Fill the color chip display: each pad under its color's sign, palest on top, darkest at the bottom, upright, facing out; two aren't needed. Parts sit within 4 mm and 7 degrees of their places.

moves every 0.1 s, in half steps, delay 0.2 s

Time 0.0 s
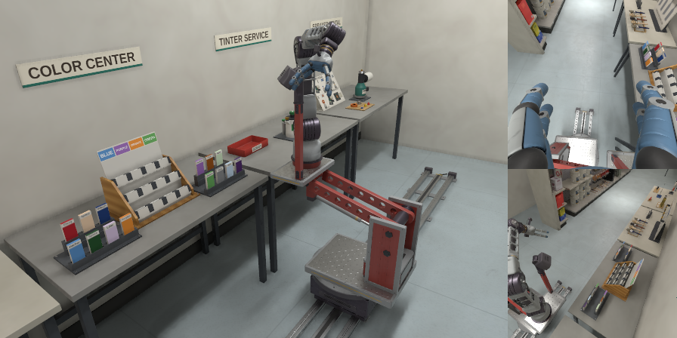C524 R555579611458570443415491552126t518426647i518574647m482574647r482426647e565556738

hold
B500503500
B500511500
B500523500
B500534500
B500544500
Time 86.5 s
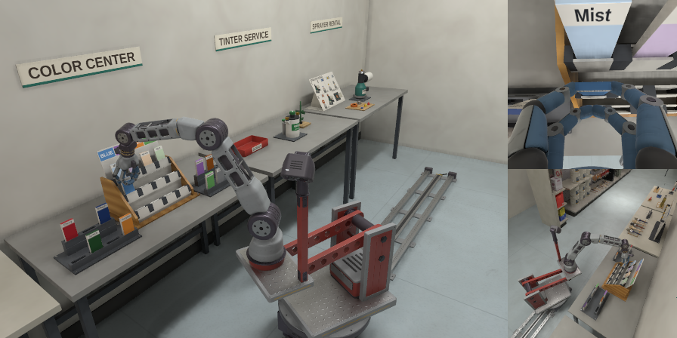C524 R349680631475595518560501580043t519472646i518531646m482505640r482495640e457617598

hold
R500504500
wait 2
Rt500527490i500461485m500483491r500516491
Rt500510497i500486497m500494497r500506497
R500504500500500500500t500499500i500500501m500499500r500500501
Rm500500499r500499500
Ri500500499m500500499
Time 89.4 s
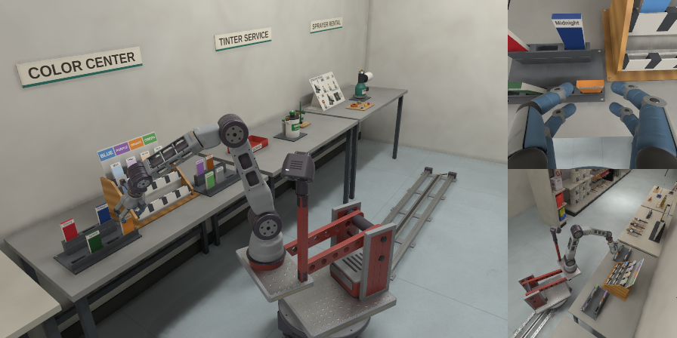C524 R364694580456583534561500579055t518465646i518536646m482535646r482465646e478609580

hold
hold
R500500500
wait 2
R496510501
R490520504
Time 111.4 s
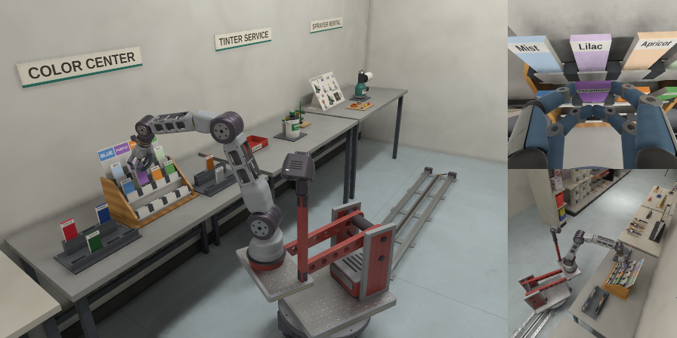C524 R360671649463588529561500579043t518472646i518531646m482505640r482495640e472611598

hold
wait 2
R502504498
R503510495502502500500
R503518495
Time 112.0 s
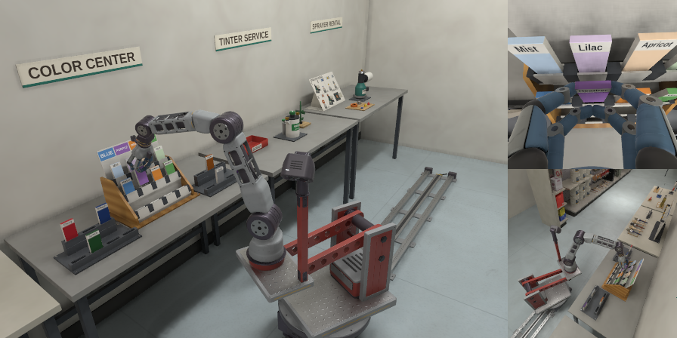C524 R360671649463588529561500579043t518472646i518531646m482505640r482495640e472611598

R505524495
R505528495
R507532495
R507530495
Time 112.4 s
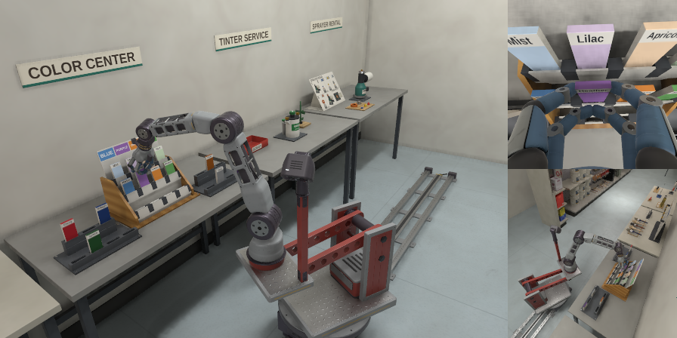C524 R360675648463588530562499578043t518472646i518531646m482505640r482495640e472611598

R506524497
R504516497
R502510498
hold
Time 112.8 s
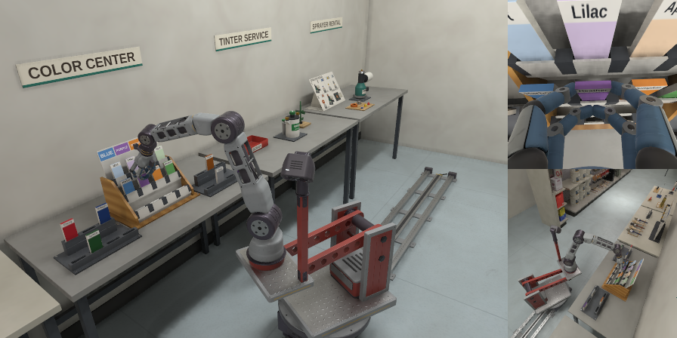C524 R362682647463588530562499578043t518472646i518531646m482505640r482495640e473611597

hold
R500502500t500527490i499460484m500483490r500517490
R500502500500500502500t500509498i500485497m500494497r500506497
Rt500499500i500500501m500500501r500500501
Rm500501500r500499500
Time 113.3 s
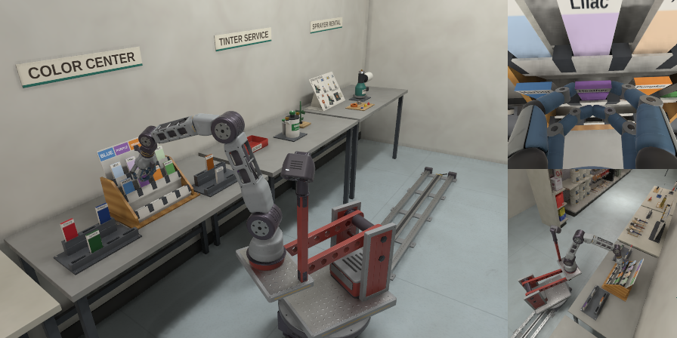C524 R362682647463588530562500578043t518472646i518531647m482505640r482495640e473611597

Ri500500499
R500498500t500499500i500500499m500500499r500500499
R504482497t500498500i500502499m500502500r500498500
R507462495t500493500i500505500m500511503r500489503
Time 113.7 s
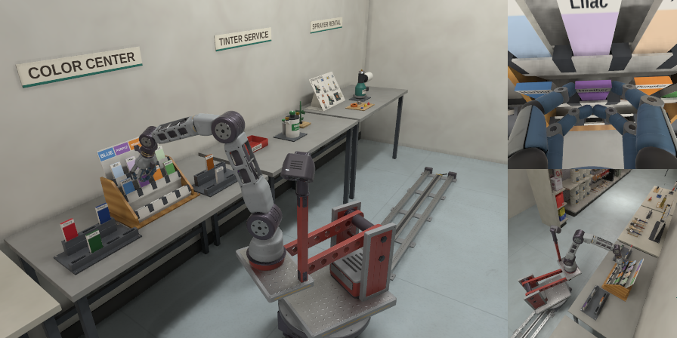C524 R362682647462588530562500578048t518470646i518534647m482507641r482493641e474610597

R510442486500500502500t500492500i500507500m500520505r500480505
R508430476502500502500t500495500i500504500m500522505r500478505
R498436452503500504500t500499500i500501500m500517503r500483503
R482454428505500505500t500502500i500498500
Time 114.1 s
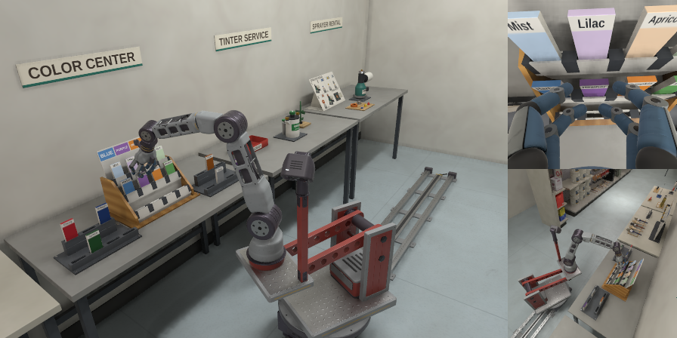C524 R364673645462587530562500578060t518463646i518539647m482521644r482479644e476610596

R467486414507500507500t500503500i500497500m500505500r500495500
R458512410508498509500i500497500m500503500r500497500
R454532410508498511500i500497500
R456538412508500511500
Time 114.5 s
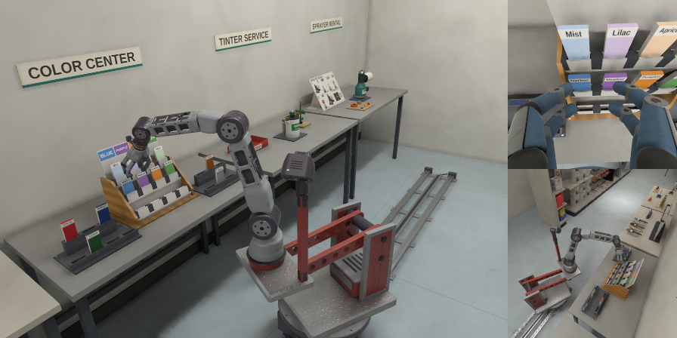C524 R357667627457584534562499579057t518465646i518537647m482534646r482466646e478609591

R455542414508500511500
R455542414506498511500i500499500
R455540414506498509500
R456542418505500507500
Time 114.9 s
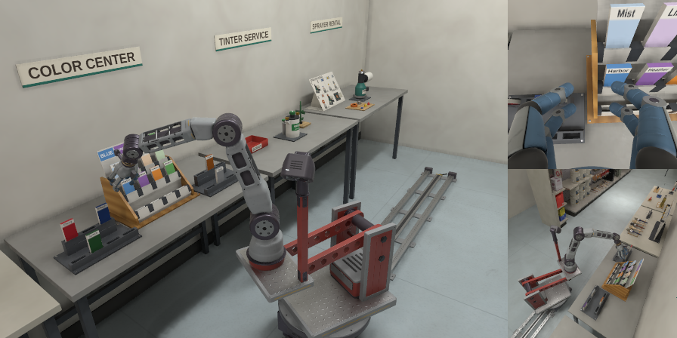C524 R348675608451578539561500579055t518465646i518536647m482535646r482465646e472610586

R457540428503500506500
R464536441503498504500
R473530460
R482526479
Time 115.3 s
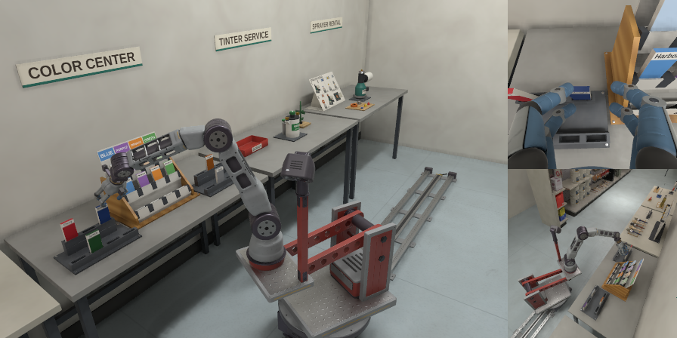C524 R339683593448575541561499579054t518465646i518535647m482535646r482465646e463614580

R490514492
R497506496
R500502498
hold
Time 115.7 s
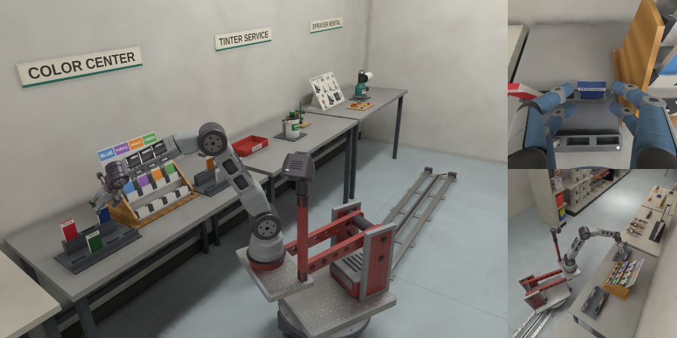C524 R336687590447574541561499579054t518465646i518535647m482535646r482465646e459616579

hold
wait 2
R496510503
R493522505498502502500
R491528506
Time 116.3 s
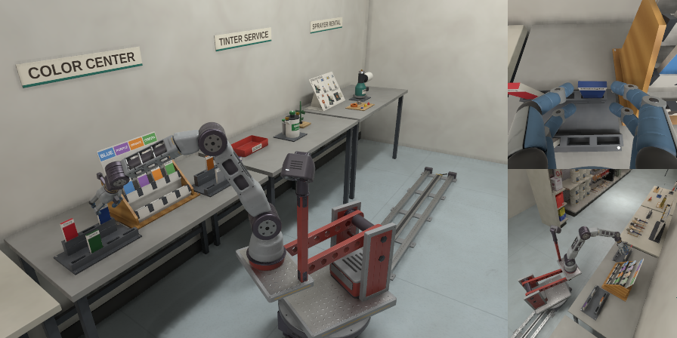C524 R336687589447574541561500579054t518465646i518535647m482535646r482465646e459616579

R491526506500500500500
R493522505
R495514505
R498506502
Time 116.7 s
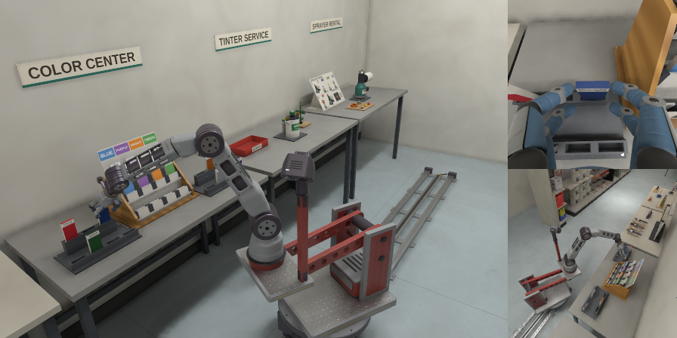C524 R334693591447574541562500579054t518465646i518535647m482535646r482465646e456617579

hold
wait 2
Rt500503500i500496500m500497500r500503500
Rt500507500i500493500m500494500r500506500
Rt500509500i500490500m500490500r500510500
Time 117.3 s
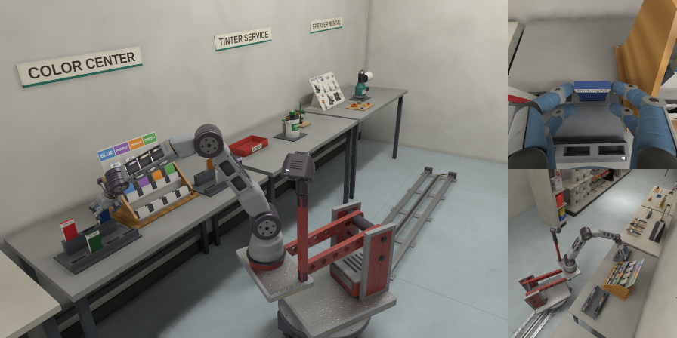C524 R334694591447574541561500579054t518465646i518535647m482535646r482465646e456617579

Ri500497500m500489500r500511500
R500500500498500498500t500499500i500500499m500489501r500511501
Rt500512497i500481495m500487496r500513496
Rt500524491i500463486m500473487r500527487
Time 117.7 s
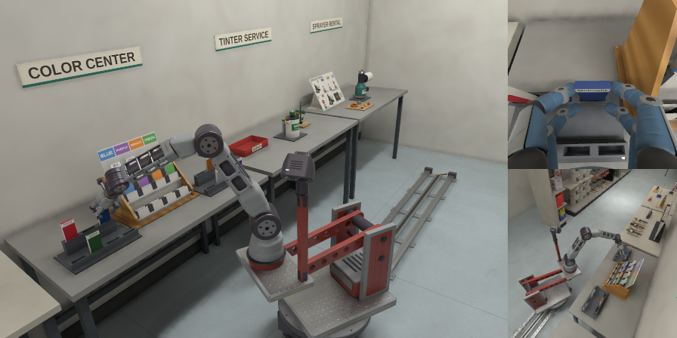C524 R334694591447574541561500579046t518470647i518532647m482526646r482474646e456617579

R500496500t500535485i500452476m500465478r500535478
R500480500m500474484r500526484
R504460499t501536484i500450475m500479488r500521488
R522444496500500498500m500479489
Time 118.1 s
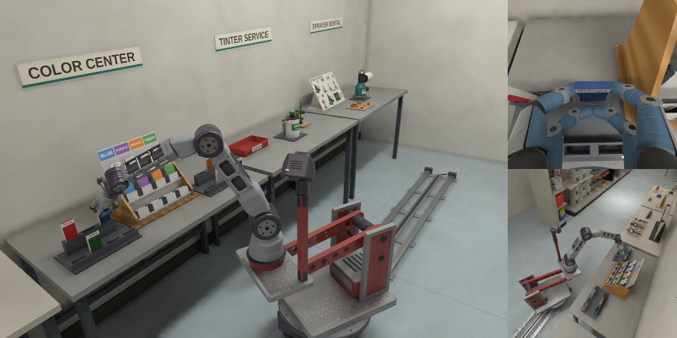C524 R334693591448575540561500579043t518472646i518531646m482505638r482495638e456617579

R542436499
R564444519495500493500
R577460546492500489500
R579472568489500486500
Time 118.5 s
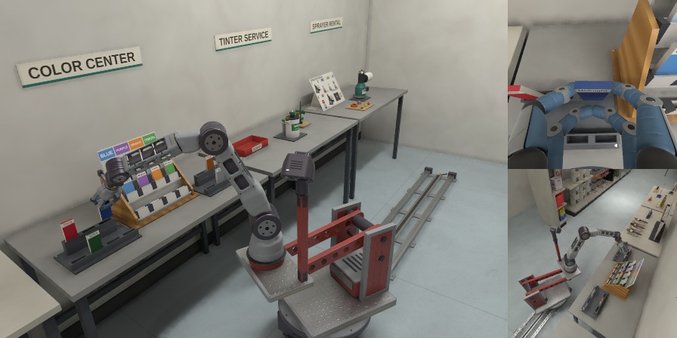C524 R340682591448576540561500579043t519472646i518531646m482505640r482495639e466613581

R574482577487500482500
R565496584484500480500
R555512586487500482500
R529532576491502485500
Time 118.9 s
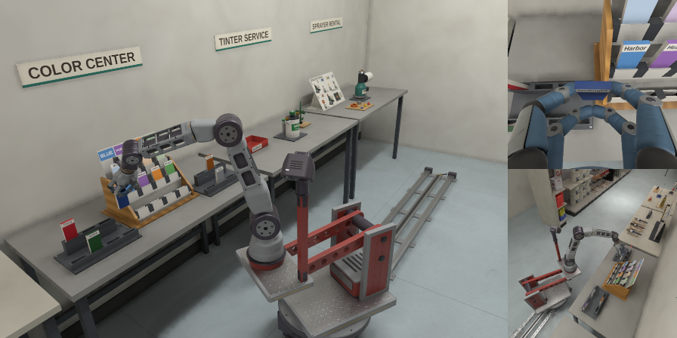C524 R357676606457584533561500579043t519472646i518531646m482505640r482495639e478609587

R505544562494502491500
R489544541
R488532522
R490518510500500500500
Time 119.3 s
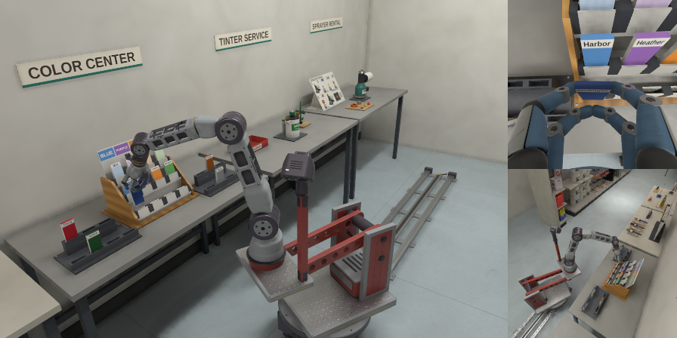C524 R362684621465590527562500579043t519472646i518531646m482505640r482495639e475610591

R495508505
hold
hold
Rt499535485i501450475m500479487
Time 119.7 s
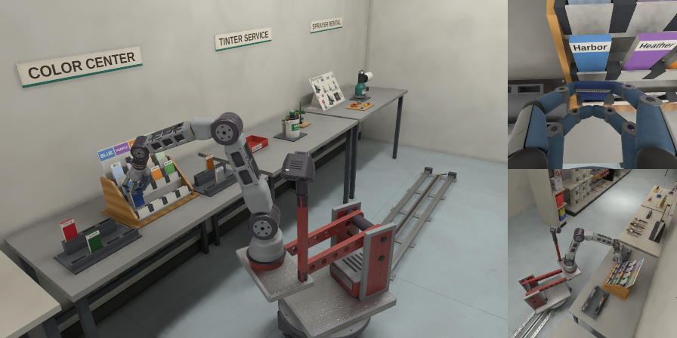C524 R360687623465590527562500579043t519472646i518531646m482505640r482495639e473610591

Ri501450475
Ri501450475
Ri501450475
Ri501450475
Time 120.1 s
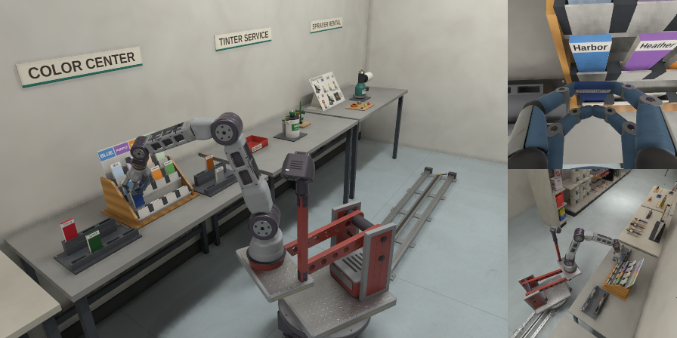C524 R360687623465590527562500579043t518472646i518531646m482505640r482495639e473610591

Ri501450475
R500502500i501450475
R502506498500498500500i501450475
R503512495498494500500i501450475
R505518495i501450475
R506524497i501450475
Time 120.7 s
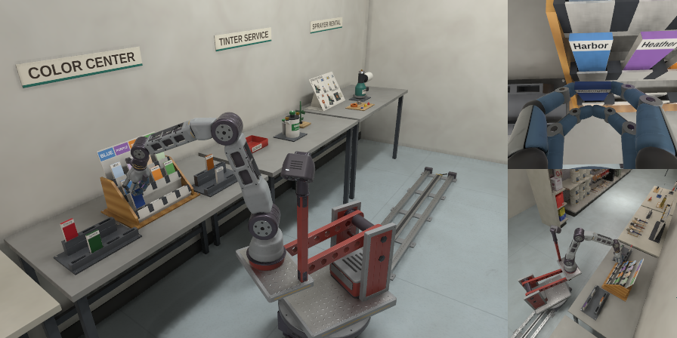C524 R360688622465590526561500579043t518472646i518531646m482505640r482495639e473610591

R506528497i501450475
R507532495i501450475
R507530495i501450475
R505524495i501450475
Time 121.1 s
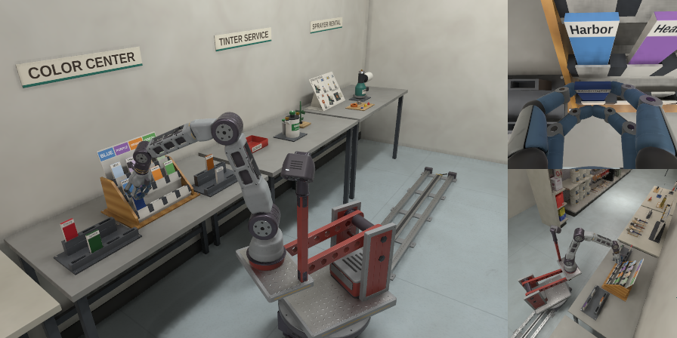C524 R361694622464590525560501580043t518472646i518531646m482505640r482495639e473610591

R504516497i501450475
R502510498i501450475
R500504500i501450475
R500502500i501450475
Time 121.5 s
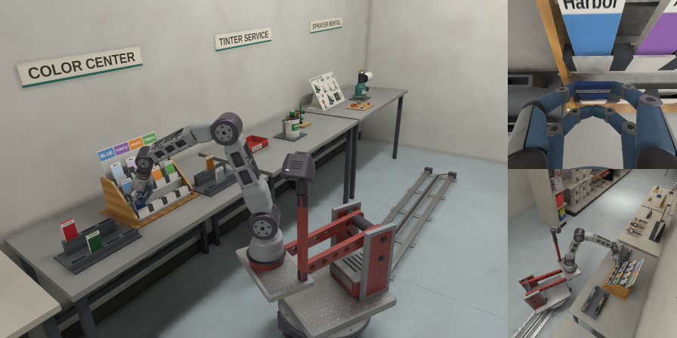C524 R362698621464590525560501580043t518472646i518531646m482505640r482495639e473610591

Ri501450475
Ri501450475
Rt500527490i501460485m500484491r500517491
Rt500510497i500485497m500494497r500506497
Rt500499500i500500501m500500501r500501500
Ri500501500m500501500r500499500
R500502500502500500500
Rt500499500m500500499r500500499
R500498500t500498500i500502500m500502500r500498500
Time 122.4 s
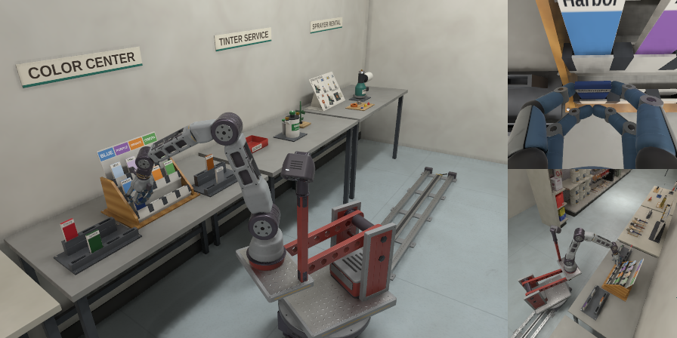C524 R362699621464590525560501580047t518470646i518533647m482507641r482493641e473610591

R504480497t500493500i500506500m500511503r500489503
R507456493t500492500i500508500m500520505r500480505
R509432482500500502500t500495500i500504500m500522505r500478505
R509422470t500499500i500500499m500517503r500484503
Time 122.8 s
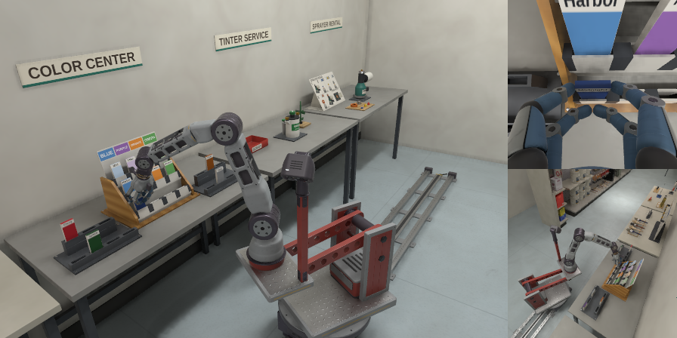C524 R363696620464590526560500580056t518465646i518537647m482513642r482487642e475610591

R498428441502500502500t501502500m500510501r500490501
R485450415503502504500t501503500i500497500m500505501r500495501
R474480399503502504500i500497500
R468502396503500506500m500502500
